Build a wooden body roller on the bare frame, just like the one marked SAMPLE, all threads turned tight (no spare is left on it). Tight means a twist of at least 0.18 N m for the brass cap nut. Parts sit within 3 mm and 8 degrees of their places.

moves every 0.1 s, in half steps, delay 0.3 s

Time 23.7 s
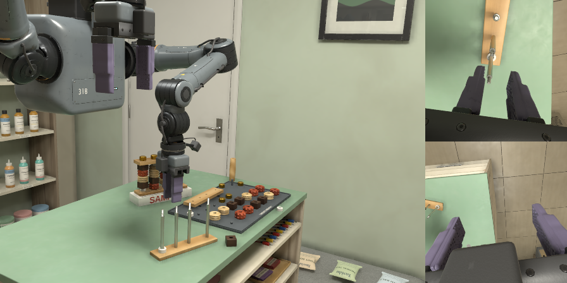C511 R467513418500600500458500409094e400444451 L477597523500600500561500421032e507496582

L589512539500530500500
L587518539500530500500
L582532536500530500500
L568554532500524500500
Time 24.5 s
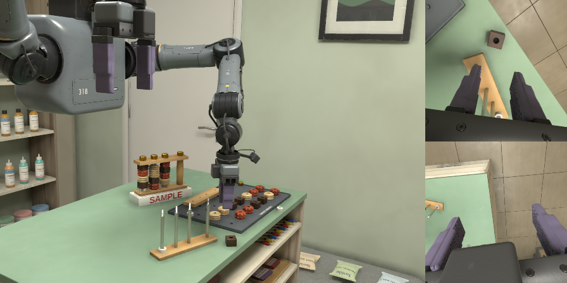C511 R467513418500600500458500409094e400444452 L516608541499600500519500402041e514495602

L504548503e496524483
L502524500e498512490
L500506498500500500500e498504500
L500500500e500502500
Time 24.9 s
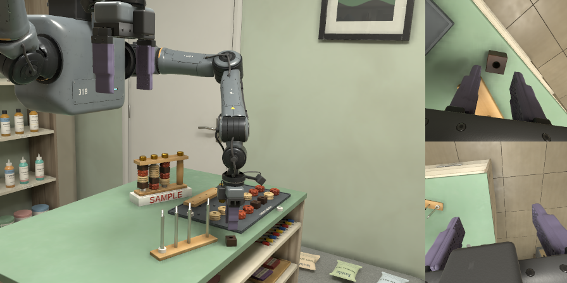C511 R467513418500600500458500409094e400444452 L520624542500600500513500401041e514506599

Le500500500
hold
hold
L500520500e500526502
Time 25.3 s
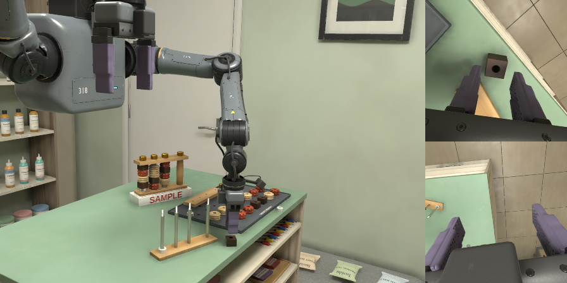C511 R467513418500600500458500409094e399443451 L520626542500600500513500401041e514508598

L500542500e497550506
L498546500e494544497
L500536498
L500522498
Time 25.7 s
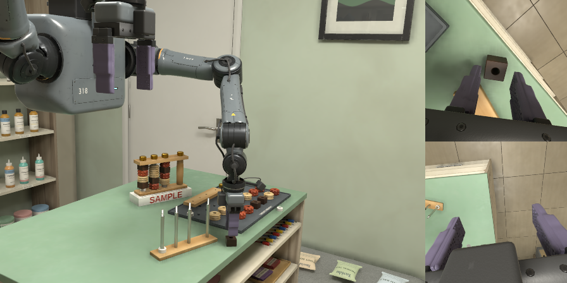C511 R467513418500600500458500409094e399443451 L520629542500600500513500401041e513510598

hold
hold
L500498500500500500460
L500500500
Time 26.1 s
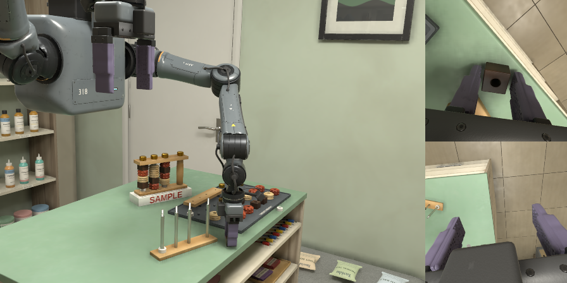C511 R467513418500600500458500409094e400444452 L520636542500600500513500401041e512517597

hold
L500500500
hold
hold
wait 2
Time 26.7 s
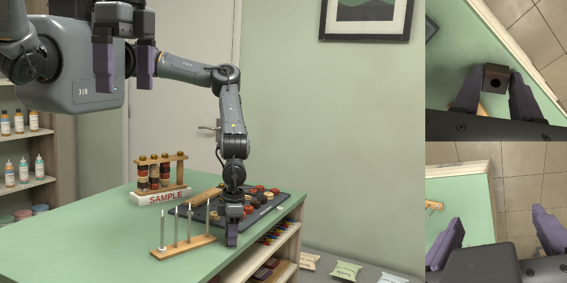C511 R467513418500600500458500409094e400444452 L520636542500600500513500401031e512517597

L500472500
L500440500
L500416498500498500500
L494404497500496500500
Re500500498 L485396494500494500500e506432517
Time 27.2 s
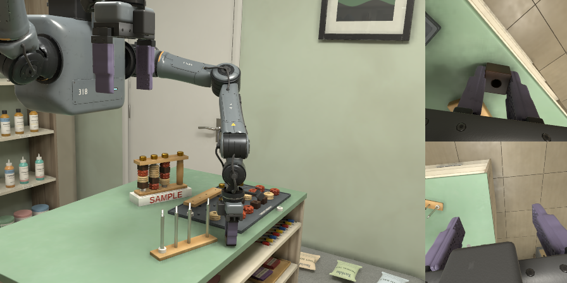C511 R467513418500600500458500409094e400444452 L520634542500600500513500401030e513515598

L477396491502490502500
L462406482502482502500
L443422473502474500500
L430450465500468500500
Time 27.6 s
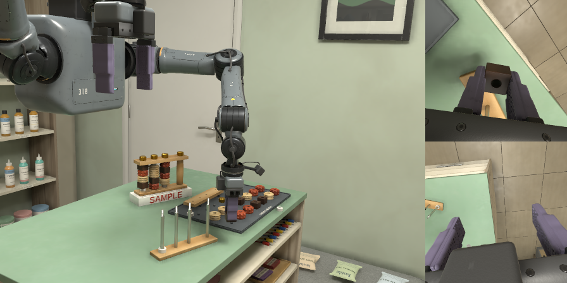C511 R467513418500600500458500409094e400444451 L518613541501600499516499401030e515502603

L423476462500466500500
L421494462502464500500e490506456
L417500461500464502500e485508449
L411502459500468502500e481510441
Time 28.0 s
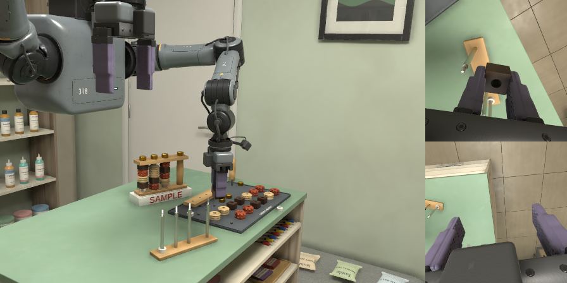C511 R467513418500600500458500409094e400444451 L507596536500600499534499406030e514494602

L407502456500472500500e472498429
L408502454500478500500e468496429
L411504461500486500500e467506434
L430504467
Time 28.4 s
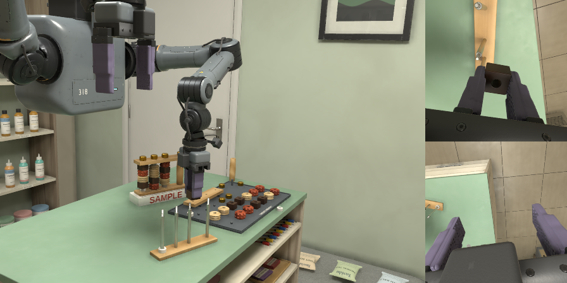C511 R467513418500600500458500409094e400444451 L488595527500600500558500418030e511496590

L453504477500498500500
L475500488
hold
L500500500
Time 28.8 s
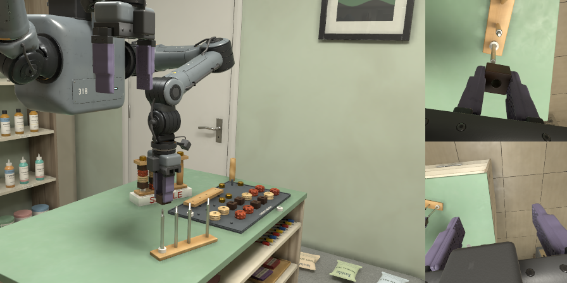C511 R467513418500600500458500409094e400444451 L470596518500600500567500425030e504496576

hold
L502502502
L514510512
L525518522
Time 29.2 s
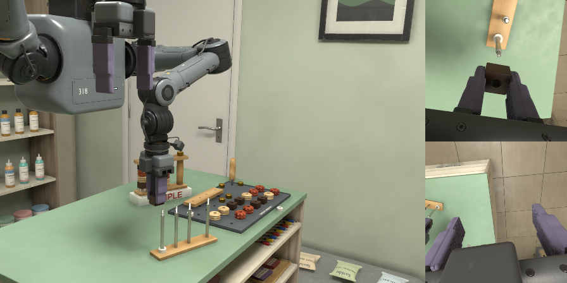C511 R467513418500600500458500409094e400444451 L466596517500600500567500426030e502497573

L520526517
L509532507
L500534500
L500534500
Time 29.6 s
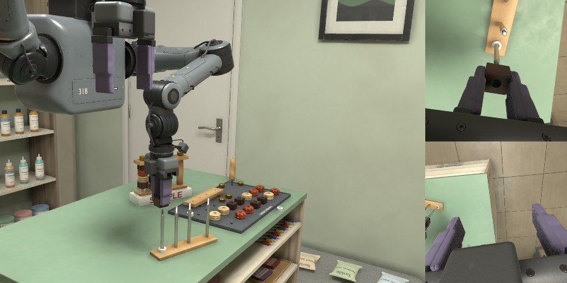C511 R467513418500600500458500409094e400444451 L470599520500600500567500426030e504498576

L500540500
L500548500
L500556500e492530489
L500560500
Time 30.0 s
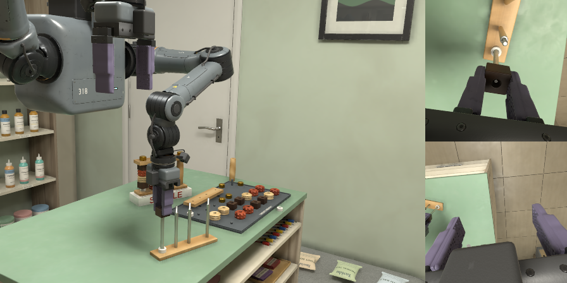C511 R467513418500600500458500409094e400444451 L470606520500600500567500426030e504503576

L500556500
L500546500500500500510
L500526500500500500509
hold
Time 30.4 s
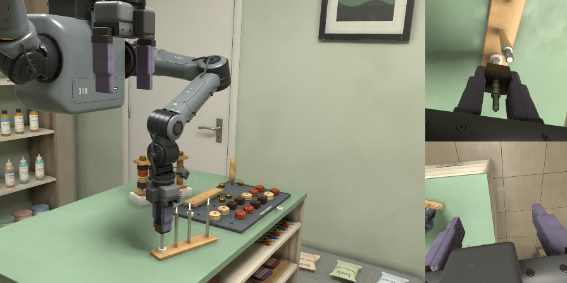C511 R467513418500600500458500409094e400443451 L470619520500600500567500426030e503510574

hold
hold
hold
hold
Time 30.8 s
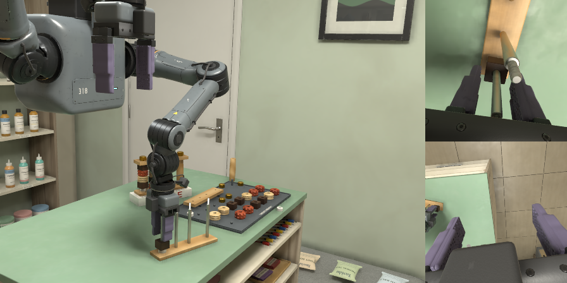C511 R467513418500600500458500409094e400443451 L470624520500600500567500426039e502515574

hold
L500472500
L500442500
L502416500
L502404502e512434514
L512408518e516430527
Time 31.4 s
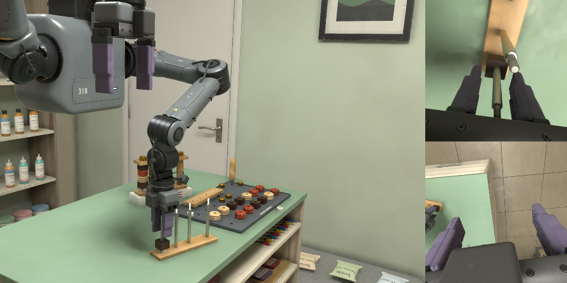C511 R467513418500600500458500409094e400444451 L470619520500600500567500426039e502513574

L522422540500500500513e522446546
L535456566e532468569
L546488584e536484586
L553504593e534492598
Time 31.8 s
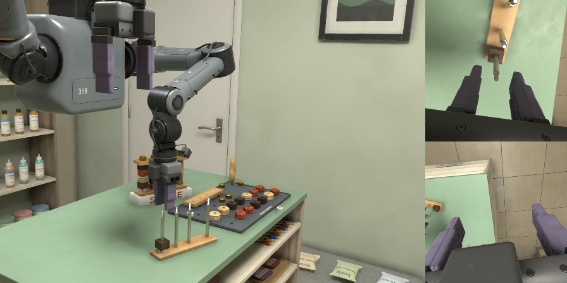C511 R467513418500600500458500409094e400444451 L472600523500600499567499426039e505500578

L553508595e526494597
L551506594
L553504593
L551506594
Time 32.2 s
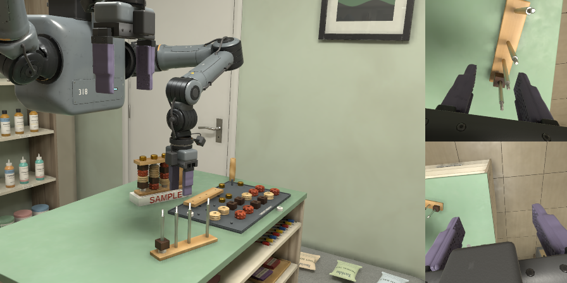C511 R467513418500600500458500409094e400444451 L482597542500600499567499426052e513495597

L551506592
L551512592e491498602
L549520590e486500595
L545540577
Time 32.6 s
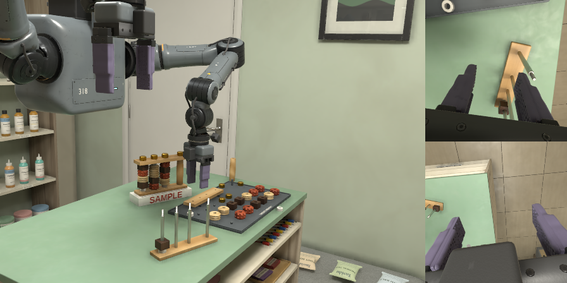C511 R467513418500600500458500409094e399444451 L494598563500600499567499426052e516494621

L537566564e488548557
Re503504505 L524584544e493564535
L512586526e496558512
L509572509
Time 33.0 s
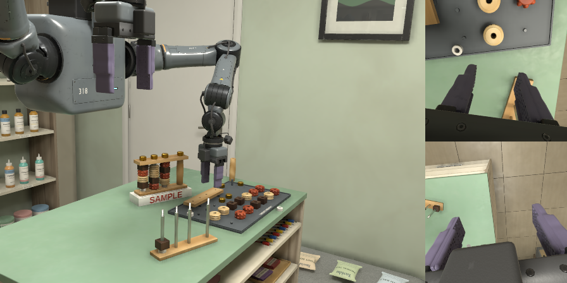C511 R467513418500600500458500409094e399444451 L504603579500600499567499426052e514495642

L503554505
L500528502
hold
L502500498500500500500
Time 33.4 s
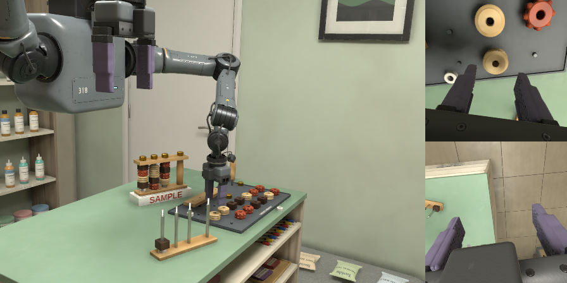C511 R467513418500600500458500409094e399443451 L507622586500600500567500426052e513507646

hold
hold
L500520500
L500540502e498530498
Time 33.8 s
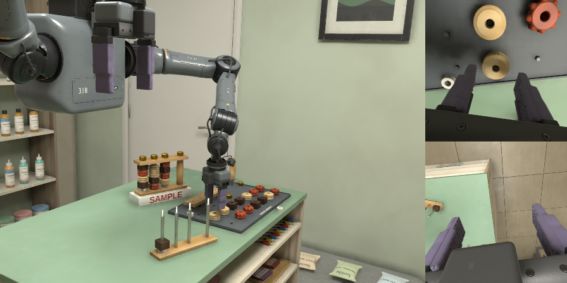C511 R467513418500600500458500409094e399443451 L507624586500600500567500426052e513510645

L498544502e494544501
L500536500
L502522500
hold
